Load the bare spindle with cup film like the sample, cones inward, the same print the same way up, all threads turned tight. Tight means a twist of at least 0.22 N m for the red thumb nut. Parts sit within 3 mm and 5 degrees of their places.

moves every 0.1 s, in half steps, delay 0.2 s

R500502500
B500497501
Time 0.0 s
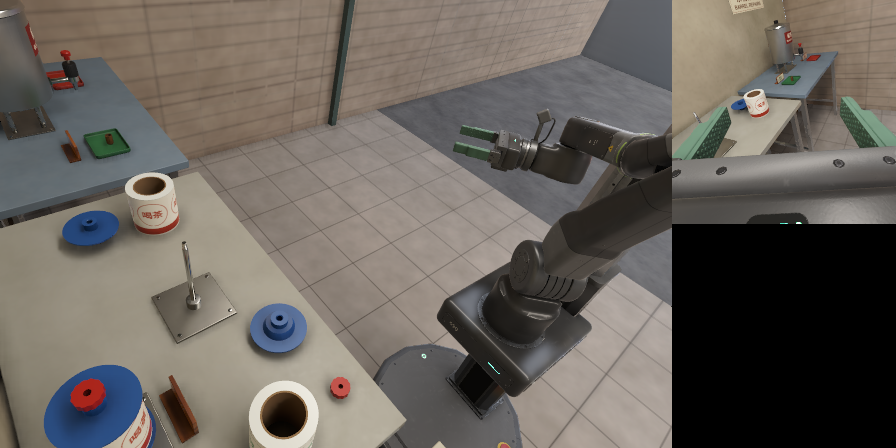C543 R586612454408507539540512591110e631551357

B501490503
B502479506
B502468510
B503458513
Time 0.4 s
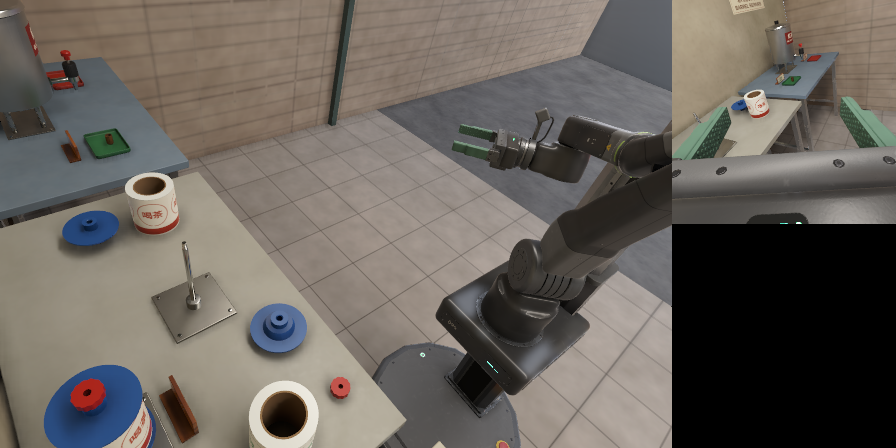C543 R583611457408507538539512591110e629551360

B504450515
B505444517
B505439519
B506436520
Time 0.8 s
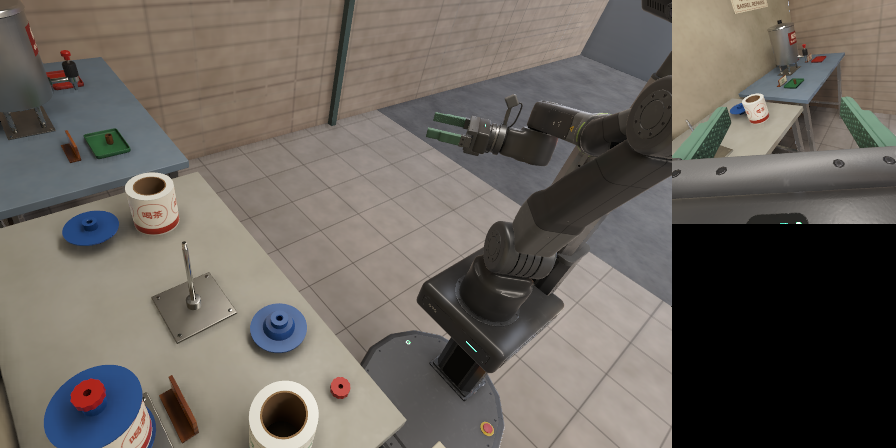C543 R570611468406507535535512593110e621551371

B506434521
B506433521
B506434520
B506438519
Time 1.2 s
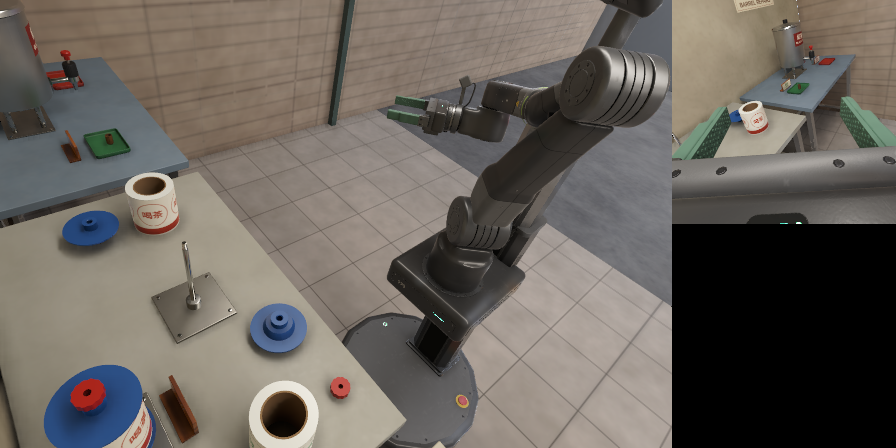C543 R545611487404507528529513595110e601551395

R499502498 B505443518
B504449516
B503457513
B503466511
